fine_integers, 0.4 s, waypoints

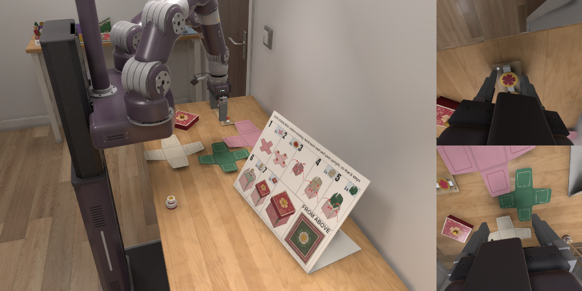R 344 63 175, 0 0 -100, 0 -100 0, 94. L 461 431 25, 0 0 -100, 91 -40 0, 52. Base. Camera -43 -1127 835, 26 80 -55, 95 -31 -1
34429,6272,17516,31397,0,-27,9400,46059,43119,2506,26302,17136,49,5219,0,0,0

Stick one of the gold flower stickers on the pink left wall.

34452,6297,17508,31394,0,-18,9400,46144,43111,2453,26299,17137,31,3519,-8,0,3
